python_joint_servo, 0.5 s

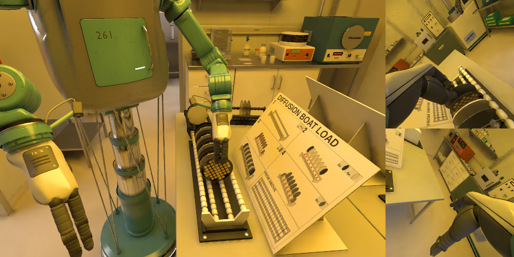R joints 85 56 -113 106 36 -48 78, 487 -274 212, 0 0 -100, 100 0 0, 96, tips 15 -12 123, 21 106 124, 4 106 125. L joints 26 30 -48 97 31 -51 11, 461 106 135, 8 -5 -100, -80 59 -9, 0, tips 15 -41 124, 21 -52 125, 5 -52 125. Torso joints 518. Base. Camera 787 -267 517, -66 56 -50, 64 77 1
right.servo_j([1.477, 0.970, -1.979, 1.858, 0.632, -0.842, 1.370])
right.gripper.move(0.096)
right.move_thumb(0.015, -0.012, 0.123)
right.move_index(0.021, 0.106, 0.124)
right.move_middle(0.004, 0.106, 0.125)
left.servo_j([0.459, 0.522, -0.841, 1.691, 0.535, -0.887, 0.189])
left.gripper.move(0.000)
left.move_thumb(0.015, -0.041, 0.124)
left.move_index(0.021, -0.052, 0.125)
left.move_middle(0.005, -0.052, 0.125)
torso.move(0.518)
base.move(0.000, 0.000, 0.000)

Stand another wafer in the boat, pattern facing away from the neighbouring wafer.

right.servo_j([1.477, 0.970, -1.979, 1.859, 0.631, -0.843, 1.370])
left.servo_j([0.582, 0.427, -0.899, 1.536, 0.605, -1.090, 0.160])
left.move_thumb(0.016, -0.049, 0.122)
left.move_index(0.020, -0.047, 0.123)
left.move_middle(0.005, -0.049, 0.123)
